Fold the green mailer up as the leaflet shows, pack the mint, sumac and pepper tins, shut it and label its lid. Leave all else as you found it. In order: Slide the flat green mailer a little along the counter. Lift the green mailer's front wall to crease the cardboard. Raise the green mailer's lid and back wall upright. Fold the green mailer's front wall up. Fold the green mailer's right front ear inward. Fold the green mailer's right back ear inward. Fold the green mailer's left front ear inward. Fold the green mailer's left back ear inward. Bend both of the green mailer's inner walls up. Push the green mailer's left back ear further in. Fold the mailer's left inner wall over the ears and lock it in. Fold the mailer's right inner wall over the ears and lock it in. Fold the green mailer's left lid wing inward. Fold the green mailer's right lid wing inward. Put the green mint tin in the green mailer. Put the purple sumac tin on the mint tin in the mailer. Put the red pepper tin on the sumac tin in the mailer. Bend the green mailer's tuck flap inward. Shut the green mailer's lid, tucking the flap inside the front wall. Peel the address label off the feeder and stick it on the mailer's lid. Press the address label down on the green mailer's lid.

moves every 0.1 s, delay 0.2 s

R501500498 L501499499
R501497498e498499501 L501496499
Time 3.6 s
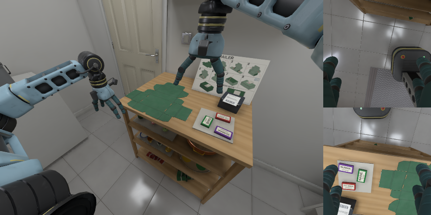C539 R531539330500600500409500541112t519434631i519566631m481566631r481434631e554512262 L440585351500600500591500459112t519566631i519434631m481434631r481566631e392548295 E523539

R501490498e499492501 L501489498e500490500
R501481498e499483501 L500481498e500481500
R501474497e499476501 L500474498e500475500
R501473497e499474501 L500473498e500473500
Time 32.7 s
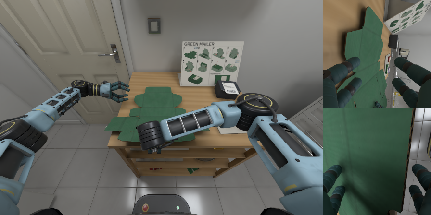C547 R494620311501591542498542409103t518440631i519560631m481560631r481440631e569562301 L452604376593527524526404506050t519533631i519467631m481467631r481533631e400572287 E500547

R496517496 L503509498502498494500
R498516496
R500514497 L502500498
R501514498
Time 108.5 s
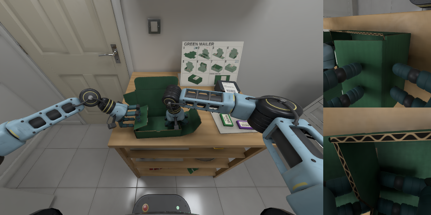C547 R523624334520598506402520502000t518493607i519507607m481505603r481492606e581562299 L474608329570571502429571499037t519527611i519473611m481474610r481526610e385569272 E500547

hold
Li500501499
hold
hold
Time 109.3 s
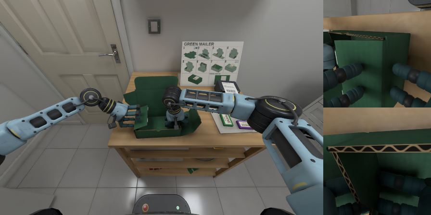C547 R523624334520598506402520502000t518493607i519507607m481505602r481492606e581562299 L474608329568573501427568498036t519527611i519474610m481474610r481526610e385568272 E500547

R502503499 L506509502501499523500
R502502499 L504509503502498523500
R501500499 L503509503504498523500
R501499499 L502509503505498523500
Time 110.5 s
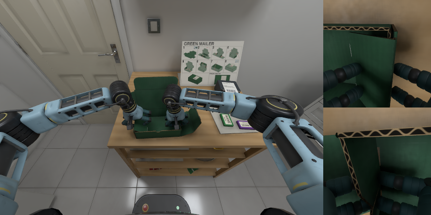C547 R523623333520598506402520501000t519493608i519507607m481506605r481492608e581561298 L475615331515598511401516498037t519527611i519474611m481473611r481526610e399564289 E500547

L499502500503500501500t500497498m500503498r500497499
L497505502506500502500
L495507503509500504500t500497499m500503498r500497499
L494508505511499505500t500496499m500503499r500501500
Ri500492495m500492493r500511491 L494509505513499506500t500495500m500504500
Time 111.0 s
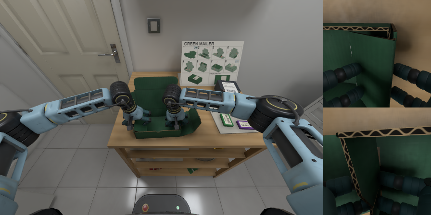C547 R523623333520598506402520501000t519493608i519507607m481506605r481492608e581561298 L474616331514598513401515498035t519525610i519474611m481475610r481525610e399564289 E500547

L494510505514498507500t500495500m500505500
L495511505515498508500t500495500m500505500
L495511505516497510500t500495500m500503500
Rt500505497 L497509503514497509500t500495500m500499500
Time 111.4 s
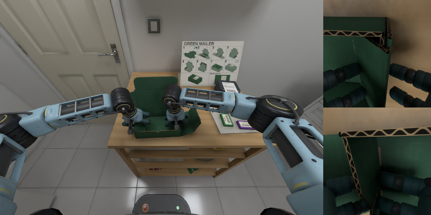C547 R523623333520598505402520501000t519493608i519507607m481506605r481492608e581561298 L472619334508596526400509499030t519520609i519473611m481479609r481525610e398565288 E500547

L498506502t500500499i500501500m500501500
Lt500497497i500509496m500507496r500492496
Lt500493495i500516492m500514492r500485492
Lt500490492i500519488m500517488r500482488
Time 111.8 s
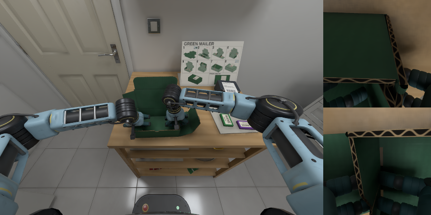C547 R523623334520598506402520501000t519493608i519507607m481506605r481492608e581561298 L471621335499591541400500497026t519515609i519473611m481480609r481525610e399566289 E500547

Lt500491493i500516490m500515490r500488492
Lt500489495m500515491r500493496
L500500499i500509494
Rt500505497i500492496m500491493 L501501499
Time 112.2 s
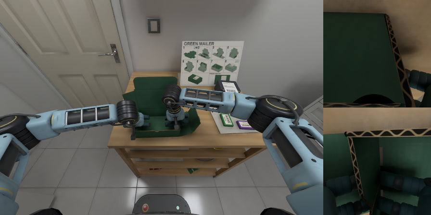C547 R523623333520598505402520501000t519493608i519507607m481506605r481493608e581561298 L471622335498591542400499497014t519513606i519483607m481486606r481513603e400567288 E500547

L501501499501499499500
L501502499
hold
hold
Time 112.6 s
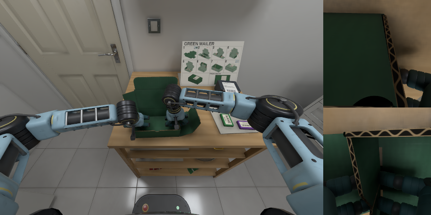C547 R523623333520598505402520501000t519493608i519507608m481506605r481492608e581561298 L471622335498591542400499497011t519511606i519484607m481487607r481512603e400567288 E500547

hold
L502503499500499498500t500495499i500504498m500510493r500499500
L502505499501500497500t500497500i500501500m500508495r500501501
L502506499t500498501i500498501m500506496r500503502
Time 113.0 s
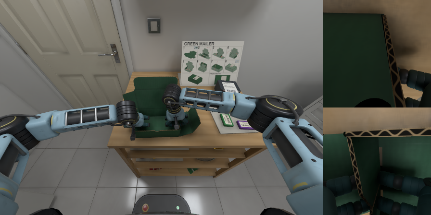C547 R523623333520598505402520501000t519493608i519507608m481506605r481492608e581561298 L471622336498591542400499497011t519511606i519484607m481487607r481512603e399567288 E500547

L502508499t500498501i500497501m500505497r500504502
Rt500505497i500493496m500491491r500511490 L502509499500499499500t500499501i500497501m500504497
L501509500i500497501r500503502
L501510500i500500499m500502499r500503502
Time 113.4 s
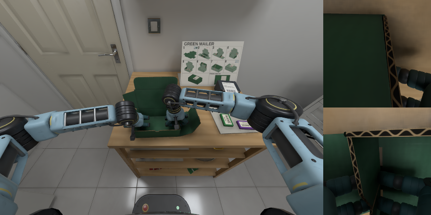C547 R523623334520598505402520501000t519493608i519507608m481506605r481492608e581561299 L471622336500591542400501498014t519512607i519482608m481487607r481515605e399567288 E500547

L501511500i500500499
L501512500m500501500e502502501
L501513500
L501513500502499500500t500498500i500499500r500501500
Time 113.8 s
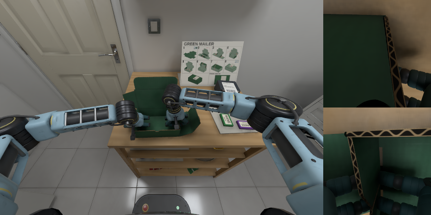C547 R523623334520598505402520501000t519493608i519507608m481506605r481493608e581562299 L471623336500591541400501498016t519513607i519481608m481487606r481518607e399567288 E500547

L501514500
L501514500503499502500
L500514500503498503500t500498500
L500513500503498504500
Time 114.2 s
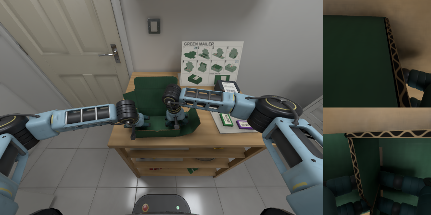C547 R523623334520598505402520502000t519493608i519507608m481506604r481493608e581562299 L471623336500592540400501497017t518513607i519480608m481487606r481519607e399567289 E500547

L500513501503498504500e506512501
L501513501
hold
Ri500493497
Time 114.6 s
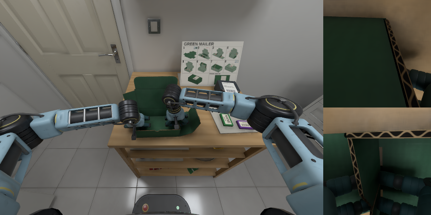C547 R523623334520598505402520502000t519493608i519507608m481506604r481493608e581562299 L471624336496592539400497496017t518513608i519480608m481487606r481519607e401567290 E500547

hold
L500513501
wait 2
L500510501t500499500i500499501m500499501r500501501
L500507501504499500500i500498501r500502501
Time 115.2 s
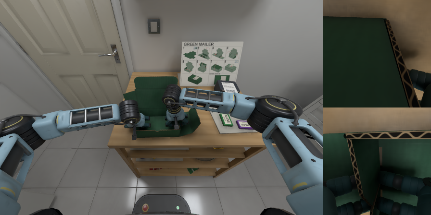C547 R523624334520598505402520502000t519493609i519507609m481506604r481493608e581562299 L471624336496592539400497496017t518513608i519480608m481487607r481519607e401569290 E500547

L500504501m500498501
L500502501i500498500m500499501
L500502501504500500500i500498500m500499501r500502500
hold
Lt500500501r500502501
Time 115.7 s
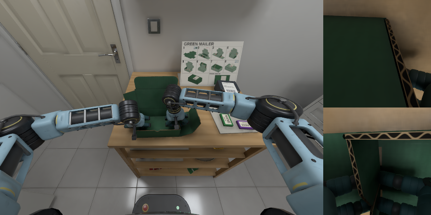C547 R523623334520598505402520502000t519493609i519507609m481506604r481493608e581562299 L471624336496592540400498495020t518513608i519478608m481485608r481520608e401568290 E500547

hold
Li500499501
Lt500499499
hold
hold
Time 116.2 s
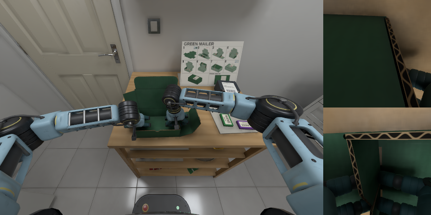C547 R523623334520598505402520502000t519493609i519507609m481506604r481493608e581562299 L471623336496591541400498496022t518514609i519476609m481485608r481522609e400568289 E500547

Rt500508494i500489492m500487488r500514487 L500502500502500499500
Rt500509494i500488491r500515486 L499500500t500500501
Rm500487487 L499498500t500502500m500498500r500501500
L498497499501500499500t500502500i500502500r500498500
R500500499 L498498499501500499500i500505500r500496500
hold
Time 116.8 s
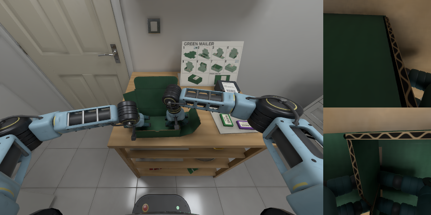C547 R523623333520598505402520502000t519493609i519506609m481506604r481493608e581561298 L471623336497591542400499496023t518515609i519476609m481483609r481523609e400568289 E500547

L499499499
hold
Lm500502499
Li500502499
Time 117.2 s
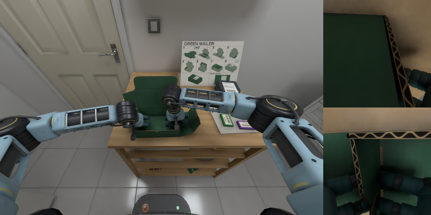C547 R523623333520598505402520501000t519493609i519506609m481506604r481493607e581561298 L470622335498591542400500496020t518516609i519480610m481482609r481519609e399568288 E500547

hold
hold
Rt500509493i500487490m500487488 Lt500495500m500501500r500495500
Li500500499m500500501
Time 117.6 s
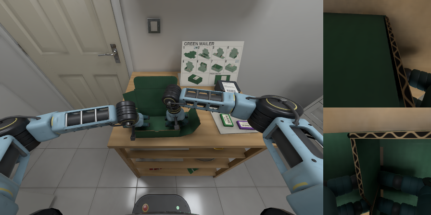C547 R523623333520598505402520501000t519493609i519506609m481506604r481493607e581561298 L470622335498591542400500496019t518516609i519481609m481483609r481519609e399568288 E500547

Lt500495500
Lt500501499r500495500
Lr500495500
hold
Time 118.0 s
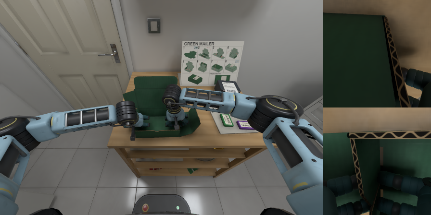C547 R523623333520598505402520501000t519493609i519506609m481506604r481493608e581561298 L470622335498591542400500496016t518512610i519480609m481482610r481514609e399568288 E500547

Lt500498499i500503499m500503498r500498499
Lt500493496i500510495m500510494r500492494
Lt500489493i500515490m500516489r500487489
Lt500490492i500515489m500516488r500486487
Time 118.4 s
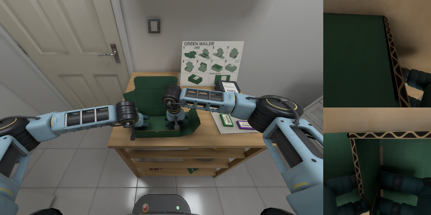C547 R523623333520598505402520501000t519493609i519506609m481506604r481493608e581561298 L470622335498591542400500496016t518513609i519481609m481483609r481511609e399568288 E500547

Lt500491494i500511493m500513491r500487490
Li500509495
Lt500492495
Li500509493
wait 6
L502501499501499501500t500494496i500507495m500509494r500491494
L502504499500499503500t500496498i500504497m500507497r500493496
L502505499500499503500t500497499i500502498m500505498r500495497
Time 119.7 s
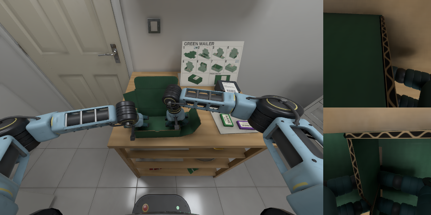C547 R523623333520598505402520502000t519493609i519506609m481506604r481493608e581561298 L470623335498591542400500496003t519508607i519489605m481488607r481507607e399568288 E500547

L502507499i500501499m500503499r500496498
L502508499t500498499i500501499r500497498
L502509499500499501500m500502500r500498499
L502510500i500499501m500503498r500497498
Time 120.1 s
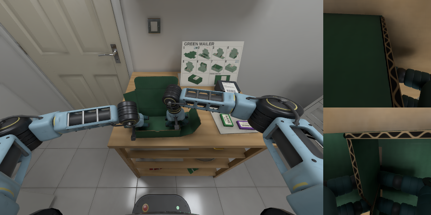C547 R523623333520598505402520502000t519493609i519506609m481506604r481493608e581562298 L470623336496591542400497495005t519509607i519488605m481488608r481508608e400568289 E500547

L502512500t500499500i500499502m500502499r500498499
L502513499
R500500500 L502513499501499502500i500499501
L501513500501499503500m500502500
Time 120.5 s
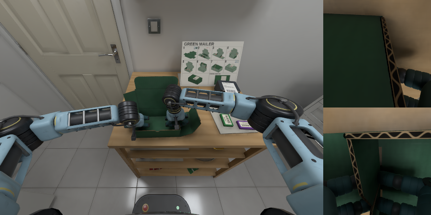C547 R523624334520598505402520502000t519493609i519506609m481506604r481493608e581562299 L470623336495591541400497495006t519509607i519487606m481487607r481508607e400569289 E500547

L501513500501498504500r500498500
L501513500502497505500
L501513500502497505500e508511503
hold
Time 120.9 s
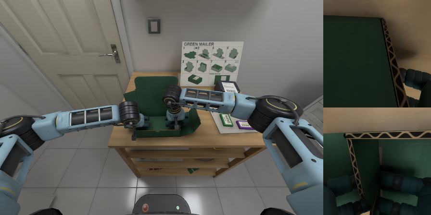C547 R524624334520598505402520502000t519493609i519506609m481506604r481493608e581562299 L470624336494591540400496495007t518510607i519486607m481487607r481509607e401569290 E500547

hold
Lm500502500
hold
hold
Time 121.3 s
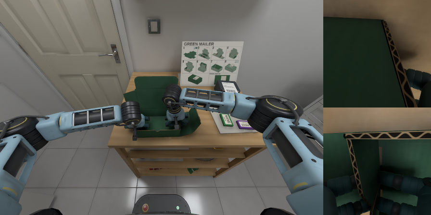C547 R523623334520598505402520502000t519493609i519506609m481506604r481493608e581562299 L470624336491591540400493493007t519510608i519486606m481487607r481509607e402570290 E500547

hold
L501508501t500499500i500499501m500501500r500499500
Ri500487489m500487489r500515487 L501505501
L501502501i500498501
L501500501503500501500i500498501m500500501r500500501
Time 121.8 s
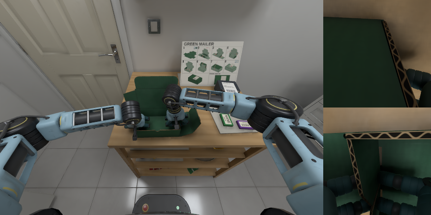C547 R523623334520598505402520502000t519493609i519506609m481506604r481493608e581562299 L470624336491592539400493493008t519510608i519486607m481487608r481509607e403570291 E500547

Lt500499500
hold
L501501500i500499501m500500499
L501501500t500500499
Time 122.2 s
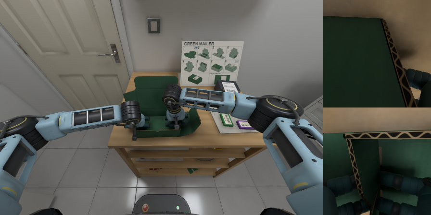C547 R523623334520598505402520502000t519493609i519506609m481506604r481493608e581561298 L470624335491591540400493494010t519510609i519484608m481486609r481510609e402570290 E500547

hold
Lt500499500
Lt500499500
Li500499500
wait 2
Rt500505496i500493494m500493495r500508494 L501503500t500498499i500502499m500503499r500497498
Rt500500501i500500501m500500501r500500501 L501505500t500496497i500506496m500506496r500493494
Rt500498500i500502500m500502500r500498500 Lt500493495i500510494m500510494r500490492
R500499499t500496500i500504500m500504500r500496500
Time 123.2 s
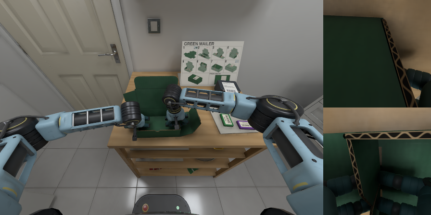C547 R523623333520598505402520502000t519493609i519507609m481506604r481492608e581561298 L470624335491591541400493493010t519510609i519484608m481486608r481509609e402570290 E500547

R501495499500499500500t500489499i500511499m500511501r500490499 Lm500509494
R502489499501499501500t500480500i500521501m500520506r500480502 Lt500495496i500505497
R503484499501498501500t500485501i500516501m500516505r500485502
R503482499502498502500t500493501i500509501m500510504r500491502
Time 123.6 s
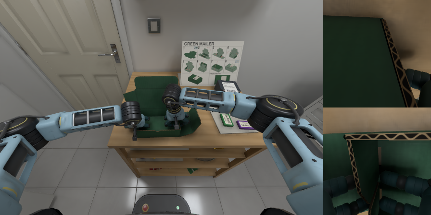C547 R523622333521598506402520501013t519485609i519514609m481513605r481485608e581561298 L470624336491591540400493494004t519509608i519488606m481488608r481508608e403570290 E500547

R503481500502498502500r500498501
R503479500502498503500i500501501m500502501
R502469500501498507500
R503458499500498512500
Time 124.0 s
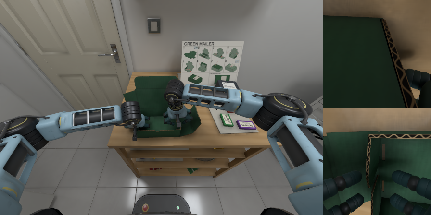C547 R524616333518598508402518499036t519474611i519526610m481525610r481474611e583559298 L470624336491591540400493494004t519509608i519488606m481488608r481508608e403570290 E500547

R505451499498498517500
R511452498496498521500
R523461496493498525500
R535471495490498529500
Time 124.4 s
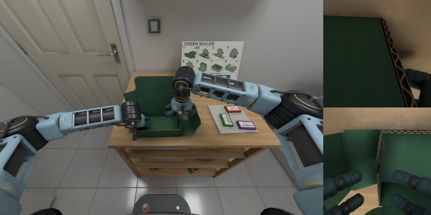C547 R525603333505600509400505497037t519474611i519527611m481526610r481474611e589555296 L470624336491591540400493494004t519509608i519488606m481488608r481508608e403570290 E500547

R546484496491499531500
R554494499493499532500
R559501501496500532500
R560506502497500531500
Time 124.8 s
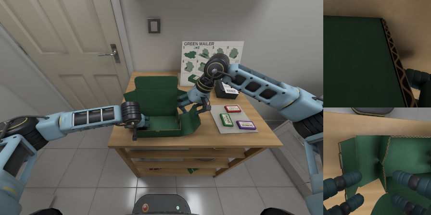C547 R535594332473596500404473496037t519474611i519527611m481526610r481474611e605556285 L470624336491591540400493494004t519509608i519488606m481488608r481508608e402570290 E500547

R551515503499500526500
R539525502499500519500
R523538501500500511500 L500504500502499500500i500504498r500491492
R511546500
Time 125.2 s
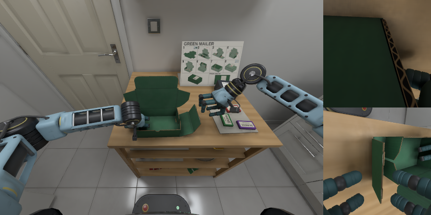C547 R552597332443582498418443497037t519474611i519527611m481526610r481474611e618561268 L470624336491591540400493494004t519509608i519488606m481488608r481508608e402570290 E500547

R503537500
R501521500
R500508500500501500500
R500502499
